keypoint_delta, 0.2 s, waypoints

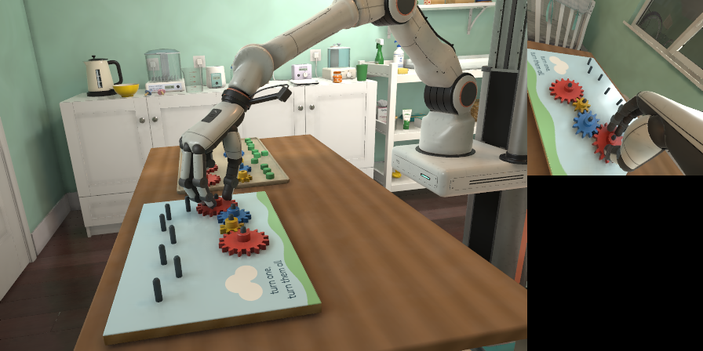R -112 299 786, 0 100 -2, -77 -1 -64, 27, tips 20 42 177, 34 90 178, 9 91 178, -14 59 82, -31 58 74. Base. Camera 348, -2 31 95, 100 5 0

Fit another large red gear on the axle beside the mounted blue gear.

R500501500505499504493499496t501495500i500503500m500502500r500498506l501498507 B501500499
